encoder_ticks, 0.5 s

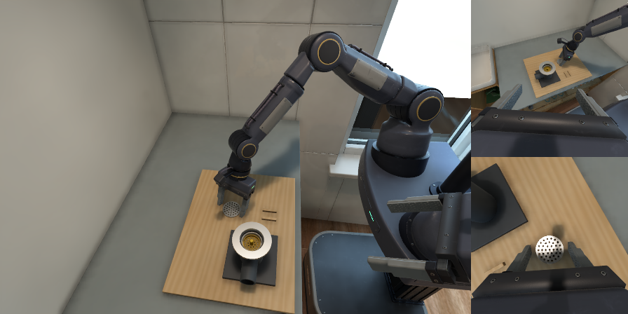R joints -13 65 7 74 -18 34 145, 587 38 29, 16 31 -94, 89 -45 0, 74. L joints 13 -38 -9 127 16 54 115, 298 278 356, 66 -33 -68, -49 -87 -6, 110. Torso joints 524. Camera 499 498 735, 10 -69 -71, -99 -10 -4
1902,2788,2122,2890,1845,2432,3695,74,2192,1612,1946,3496,2226,2663,3357,110,524

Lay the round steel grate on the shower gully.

1902,2788,2122,2889,1845,2434,3695,51,2192,1612,1946,3496,2226,2663,3357,110,524
